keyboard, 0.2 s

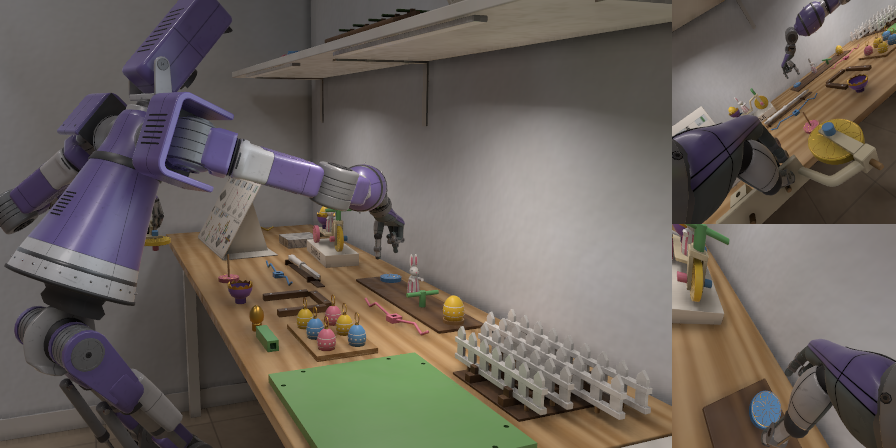R 143 383 1764, 1 100 1, 60 -1 80, 53, tips 15 1 124, 15 93 126, 7 43 74, -10 40 66. L -547 327 1847, 16 99 -2, -98 15 -15, 2, tips 16 -39 124, 21 -58 127, 4 -55 125, -12 -52 121. Base. Camera 476, 0 17 99, 100 0 0

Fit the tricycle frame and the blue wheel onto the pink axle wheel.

R> d10 s1 k1 e2 x1 L> x2
